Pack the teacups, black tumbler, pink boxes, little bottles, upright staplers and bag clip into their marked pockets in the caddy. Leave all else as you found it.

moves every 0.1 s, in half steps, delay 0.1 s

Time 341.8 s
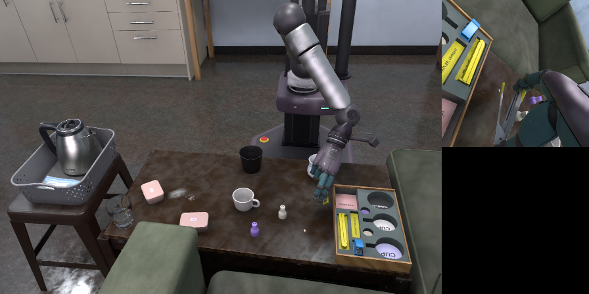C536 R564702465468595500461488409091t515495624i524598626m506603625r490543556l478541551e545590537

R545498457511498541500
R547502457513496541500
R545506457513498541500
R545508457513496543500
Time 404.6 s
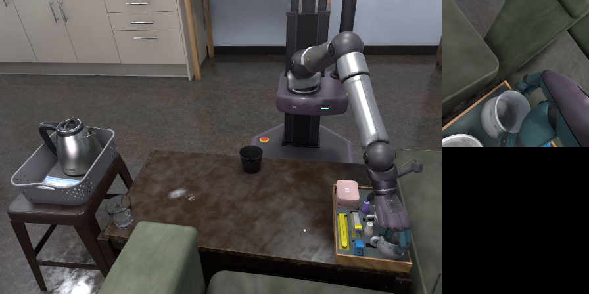C536 R601710418499600501516501401063t516509625i523587626m507586625r490543556l478542551e585610518

Rt499494500r500499504l501498506
R500494502r500500502l500499503
R500474502r500500502l500500503
R496450504500498500500t500494500i500507500m500507500l500500502
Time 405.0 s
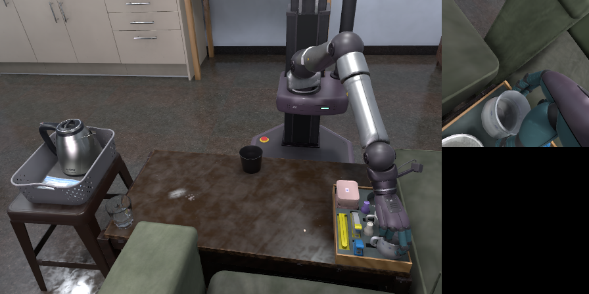C536 R601709418499600501516501401076t515501625i523592626m507592625r490541561l478540556e585609518

R485434519500492500500t500488499i500510500m500513500r500500502
R467432538500486500500r500500502
R443440564500478500500i500506499r500500502l501500501
R428450583500470500500r500500502
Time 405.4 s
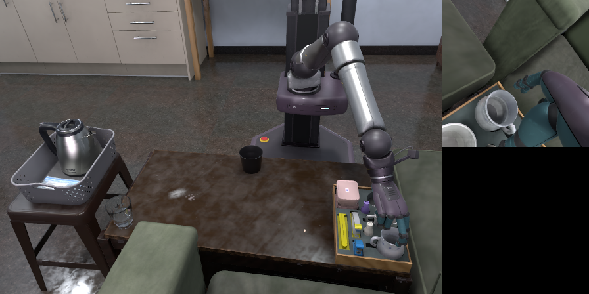C536 R596698423499600501523501403096t515489624i523603625m507605625r490541564l478540558e578599524

R417462598500466500500
R416470602500464500500r500499501l500499501
R414476604500464498500r500499501
R414482604500462498500
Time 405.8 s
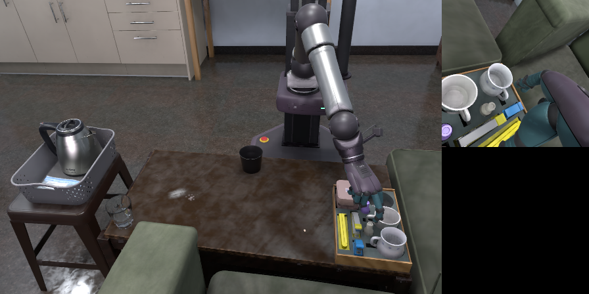C536 R582692440498600500543501410096t515489623i523605625m507605625r490540566l479539559e555589535

R412486606500462498500
R412490606502462500500
R410492606502464500500e406492579
R410494606502464498500e416496578
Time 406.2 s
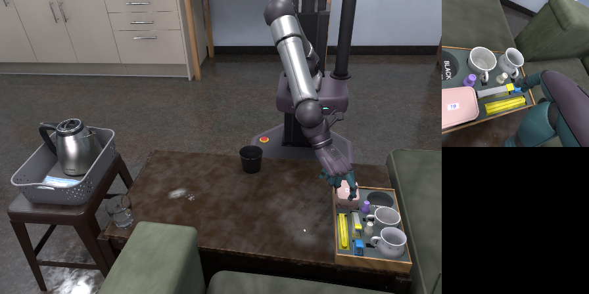C536 R568691456498600500560501420096t515489623i523605625m507605625r490540566l478539560e539587545

R410498606502464498500
R412498606500462498500
R412500606500462498500
R412502606500464498500
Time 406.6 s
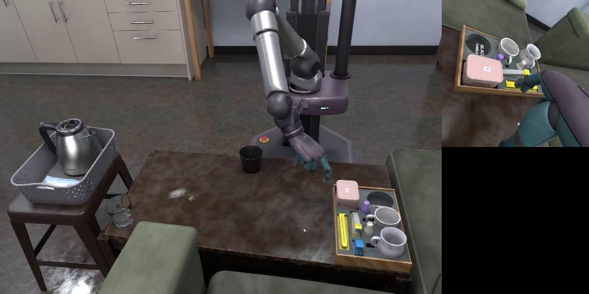C536 R551690477499600499578500437096t515489623i523605625m507605625r490540566l478539560e523586563

R410504606502464500500
R410506604502464500500
R412508604502462500500
R412510606502464498500
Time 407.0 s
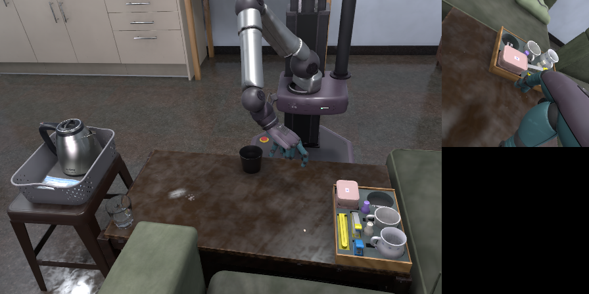C536 R536691495499600499590500456096t515489623i523605625m507605625r490540566l478539560e515588576

R412512606502464500500
R412514604502464500500
R412518602502464500500
R417522598502466500500
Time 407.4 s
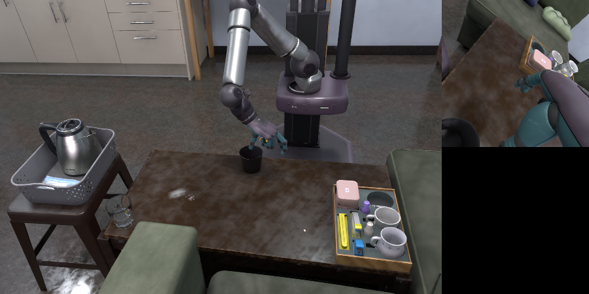C536 R522693511500600499597500474096t515489623i523605625m507605625r490540566l478539560e512589583

R432526581502476500500
R451526561502486500500
R473520534
R487510515502498500500
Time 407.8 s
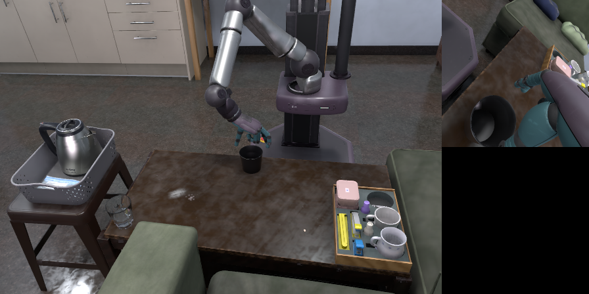C536 R511697524500600499599500488096t515489623i523605625m507605625r490540566l478539560e508592590

hold
hold
hold
hold
hold
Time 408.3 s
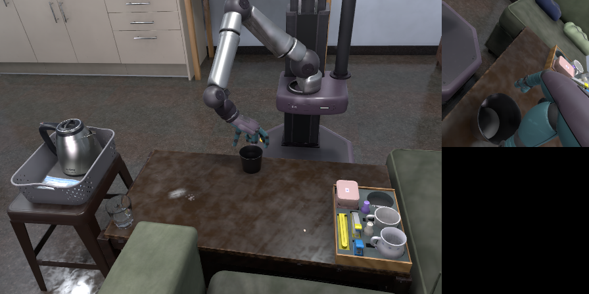C536 R510698525500600500599500488096t515489623i523605625m507605625r490540566l478539560e507593590

R502500500
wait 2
R504512498
R504526496
R504542496
R502550498t500504501i500494501m500494500
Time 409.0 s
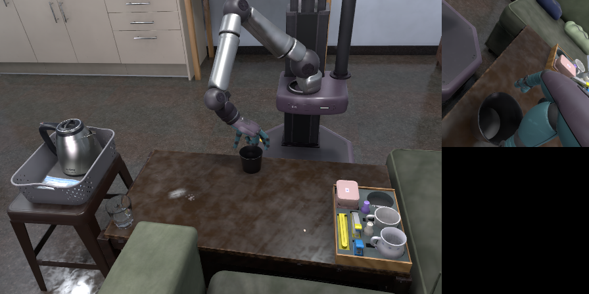C536 R511701525500600500599500488096t515489623i523605625m507605625r490540566l478539560e506594589

R502546500t500511501i500488501m500488500
R502536500t500507501
R502520502t500505500m500495500
R500510502t500505501i500505500m499500500
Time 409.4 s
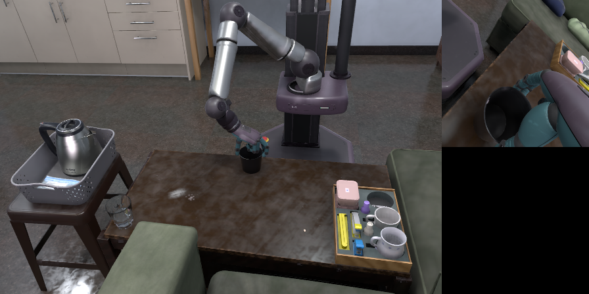C536 R511709525500600500599500488085t515495624i523595626m507594625r490540566l478539560e503599587

Rt500514502i500501501m500497500r500501498l501501498
Rt501520502i500494502m500492500r500500497
R502500500t501519502i499488502m500491500l501501497
Rt501519501i499488502m500489500r500500497
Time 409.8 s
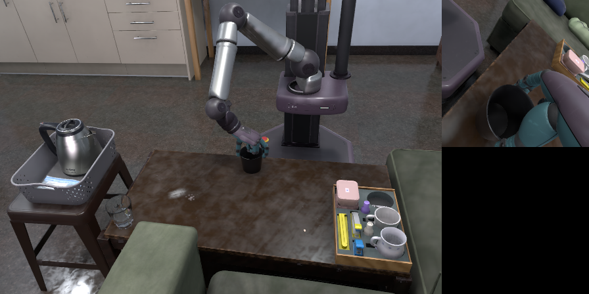C536 R511709525500600500599500488083t515499625i524598626m507595625r490540564l479540558e502599587

Ri499488501r500500497l500500498
R502496500l500500498
R504480498i499490501r500500497l500500498
R512458495500498500500
R536438481500496500500t500520501i500492501r500501497l500501498
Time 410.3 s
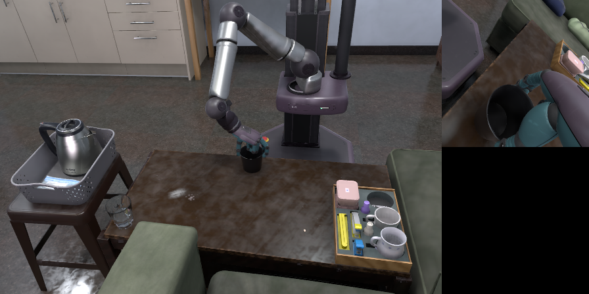C536 R511708524500600500599500488082t515499625i523596626m507594625r490540560l479540554e502599587

R561428464500494500500
R584428450500492500500
R596430443500490500500t500519501i499491501r500501498l500501498
R605436440500490500500
